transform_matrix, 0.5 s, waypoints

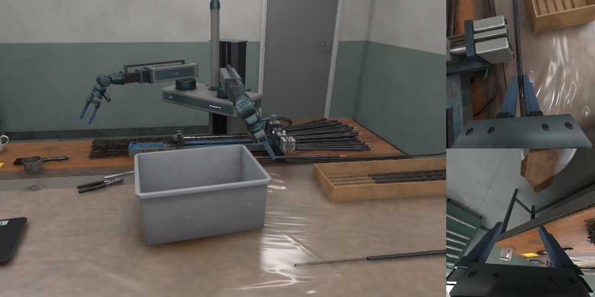R 674 -339 829, 52 -14 -84, 10 99 -10, 80. L 451 712 824, -32 39 -86, 77 63 0, 12. Camera 1627 1362 1407, -73 -57 -38, -62 79 0
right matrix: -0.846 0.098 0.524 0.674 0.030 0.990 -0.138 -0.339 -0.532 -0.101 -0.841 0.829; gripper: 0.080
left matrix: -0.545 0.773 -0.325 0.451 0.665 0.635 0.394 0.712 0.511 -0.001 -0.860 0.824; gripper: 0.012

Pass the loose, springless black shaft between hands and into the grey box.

right matrix: -0.843 0.099 0.529 0.673 0.029 0.990 -0.139 -0.339 -0.537 -0.102 -0.837 0.958
left matrix: -0.542 0.773 -0.329 0.451 0.661 0.634 0.400 0.712 0.518 -0.001 -0.855 0.953; gripper: 0.000
